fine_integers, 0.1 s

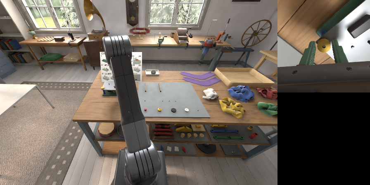R 644 153 91, 0 0 -100, 58 81 0, 35. Base. Head 3 41. Camera -84 5 679, 75 3 -66, 5 -100 0
64351,15277,9142,-9616,-29887,70,3467,0,0,0,453,7204

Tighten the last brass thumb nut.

64362,15294,9134,-9550,-29906,66,0,4,-5,2,432,7208
